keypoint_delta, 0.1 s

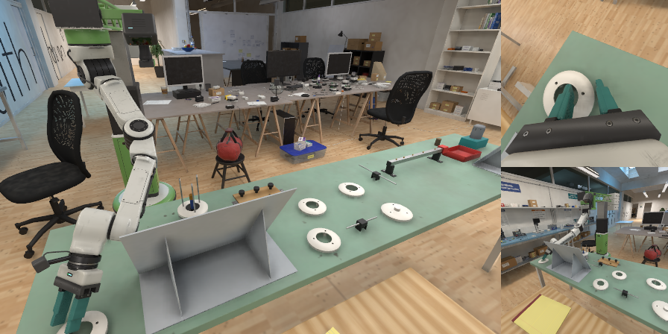R -425 587 363, -17 76 -63, -91 12 39, 42. Base. Camera 616, 0 45 89, 100 0 0

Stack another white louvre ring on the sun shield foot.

R500505500500499500500499500 B500500500
